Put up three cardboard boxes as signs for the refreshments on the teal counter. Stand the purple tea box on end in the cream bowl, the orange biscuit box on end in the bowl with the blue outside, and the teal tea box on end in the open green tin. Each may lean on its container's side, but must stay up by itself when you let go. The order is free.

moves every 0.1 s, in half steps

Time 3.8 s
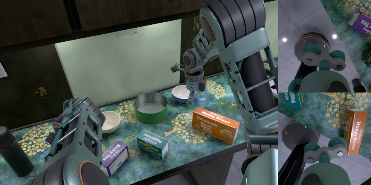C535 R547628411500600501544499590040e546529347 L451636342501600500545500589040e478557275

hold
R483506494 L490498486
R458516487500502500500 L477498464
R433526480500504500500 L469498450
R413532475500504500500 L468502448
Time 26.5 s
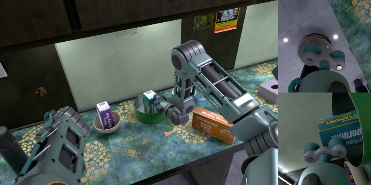C535 R513662458450513586508599490040e539577404 L445636331501600500545500589040e473554267

R542472477472494477500
R551484478471494474500
R553488479471494474500e454476447
R554490479472494477500e480478467
R555492478472494477500e508472484
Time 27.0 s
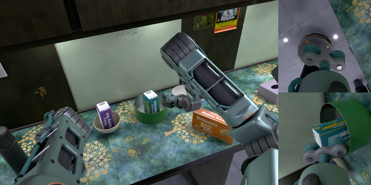C535 R527658452452546575531589466040e530566390 L445636331501600500545500589040e473554267

R555494478470492476500e521466490
R554496479470492476500e521466490
R553496479470492476500e519470490
R553496479470494476500e516474487
R554498479470494476500e510480489
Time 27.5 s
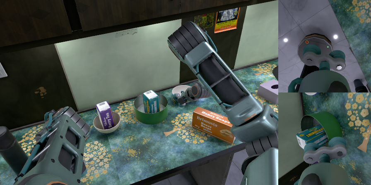C535 R541657447461573556551568447040e535557387 L445636331501600500545500589040e473554266

R554500479470492476500
R554500479470492476500
R554500479470492476500
R553500479470494476500
R553502479471494474500
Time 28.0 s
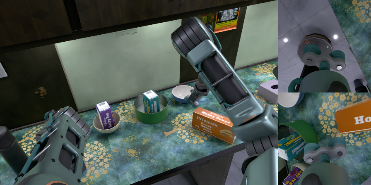C535 R556657441476592531567539437040e537554386 L445636332501600500545500589040e473554266

R554504479471492474500
R556504480470492476500e496516511
R554506481470494476500
R551508483472494477500
R544512484477494481500
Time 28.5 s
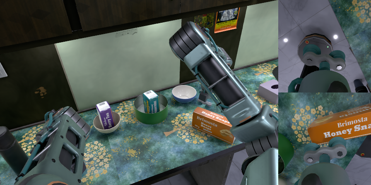C535 R570659436496600505576507435040e536558389 L445636332501600500545500589040e473554266

R533514486483496487500
R518510492492498493500
hold
hold
R500498500
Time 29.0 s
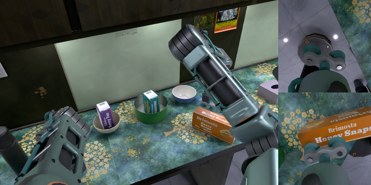C535 R574661435500600500577500436040e536561391 L445636332501600500545500589040e473554266

R500502500
R500520500
R500538500500500500460
R500540500
R498530499
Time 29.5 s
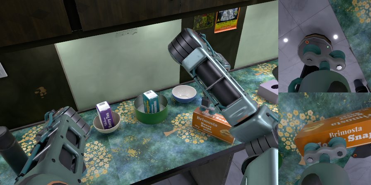C535 R574668435500600500577500436000e536564394 L445636332501600500545500589040e473554266

R499522497
R501518498
R500514500
R500508500
hold
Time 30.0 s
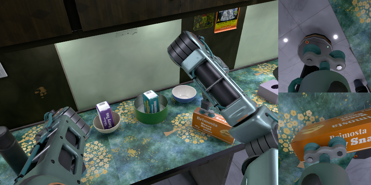C535 R573671435500600500577500436000e536567396 L445636331501600500545500589040e473554266

R502504501
hold
hold
R502480501504500506500
R504454501509500510500e513466483
R504430506515502516500e525448477
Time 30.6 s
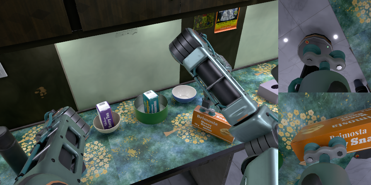C535 R574669435498600502577503436000e537563394 L445636332501600500545500589040e473554266

R504420512520502522500e539438476
R501430520520502522500
R500450523515502516500
R499474519507502509500
R499492508503500503500
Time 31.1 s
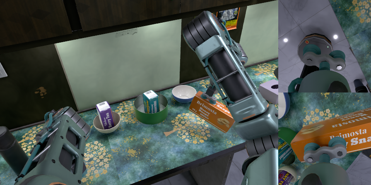C535 R574652439482597518574525437000e547552390 L445636331501600500545500589040e473554266

hold
hold
R500480504506502507500
R502464511514504514500
R502454518523506519500
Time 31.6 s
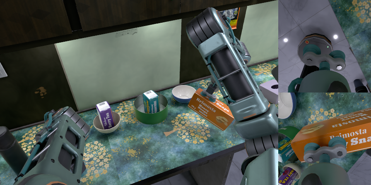C535 R574648441476594523571533438000e550549389 L445636332501600500545500589040e473554266

R502452524526508522500
R500452530527508525500
R498458533527508525500
R498466535528506523500
R497470537528508523500
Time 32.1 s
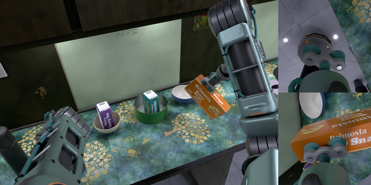C535 R574637448460578547557562446000e563542387 L445636331501600500545500589040e473554266

R496476539529508526500
R494480540529508526500e554508520
R494486540527508525500e543518528
R493490542528508523500e529530538
R492494544528506523500e536536541
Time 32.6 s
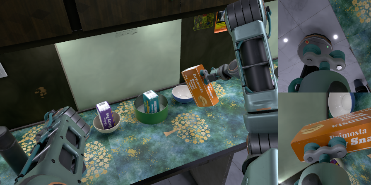C535 R573632459449552568536585462000e575545393 L445636331500600500545500589040e473554266

R492498544527506525500e552536538
R492500544527508525500
R490504543527508525500
R488510545529506526500
R487514548527506525500
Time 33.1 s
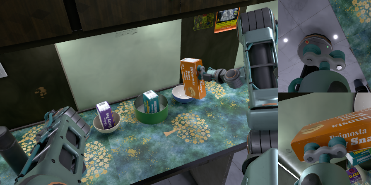C535 R570632471445521581514598484000e591557403 L445636331501600500545500589040e473554266

R484518556526506522500
R480522561521506518500
R478522560513504511500
R479516552
R487508529
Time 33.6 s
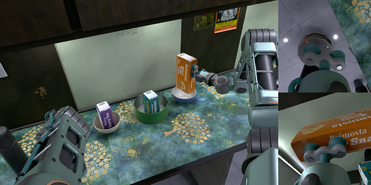C535 R566637486447500585500600499000e601574411 L445636332500600500545500589040e473554266

R495502509
hold
hold
R500526500500498500500
R500548500
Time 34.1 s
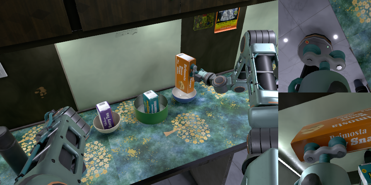C535 R565640487447501585500600499000e601576412 L445636331501600500545500589040e473554267

R500548500
R500534500
R500524500
R501522498
R501516498
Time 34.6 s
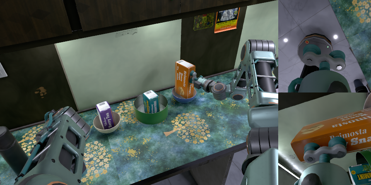C535 R565649487446501584500600499000e604585415 L445636331501600500545500589040e473554266

R499512502
hold
hold
hold
R500502500500500500530
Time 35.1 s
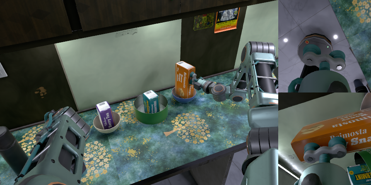C535 R565651487446501584500600499000e605587415 L445636331501600500545500589040e473554266

hold
hold
hold
hold
hold
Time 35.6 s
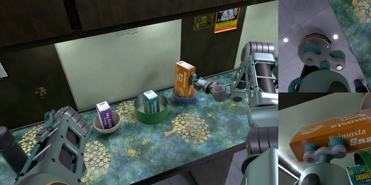C535 R565651487446501584500600499040e605587415 L445636332501600500545500589040e473554266

R505496491
R515492476
R521484465494500498500
R523474461483498489500
R523466461476498485500
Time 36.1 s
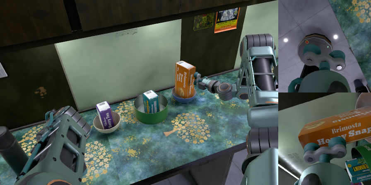C535 R570647480446510583505599491040e601579413 L445636332500600499545500589040e473554267

R523460461473500481500
R522460463471500481500
R523460466471500481500
R523460466471500481500
R521458465470500483500
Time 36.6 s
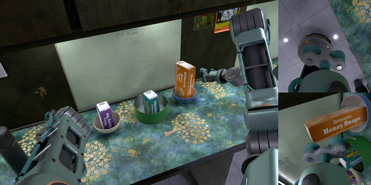C535 R576637471450540577521592466040e584555403 L445636332501600499545500589040e473554267

R518460468474502484500
R515468478481502487500
R509480486490500492500
R504492495494500498500
hold
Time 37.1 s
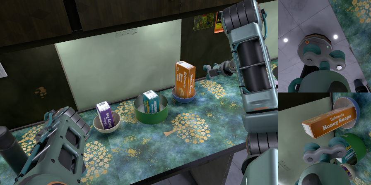C535 R579631466454553572527585455040e574547395 L445636332501600500545500589040e473554267

hold
hold
hold
hold
hold
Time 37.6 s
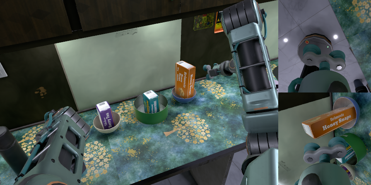C535 R579631466454553572527585455040e574547395 L445636332501600500545500589040e473554266

hold
hold
hold
hold
hold
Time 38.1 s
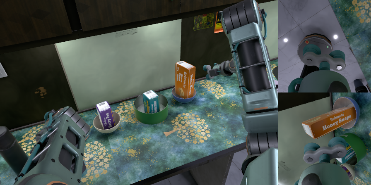C535 R579631466454553572528585455040e574547395 L445636332501600500545500589040e473554266

done
